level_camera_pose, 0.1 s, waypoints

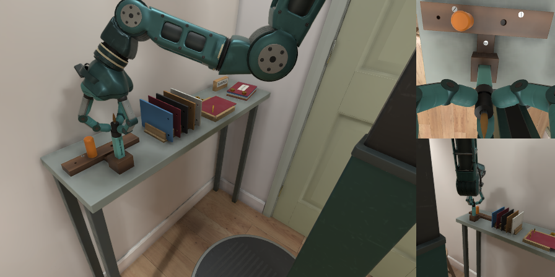R -193 298 459, 1 100 1, 89 -1 45, 19, tips 0 -18 136, 14 8 136, -16 9 136. Base. Camera 412, 4 55 83, 100 -8 0
R452575365501600501589499545019t500500500i500500500m500500500 B500500500

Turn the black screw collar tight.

R451574365500600500556500583023t500498499i503502500m499500499
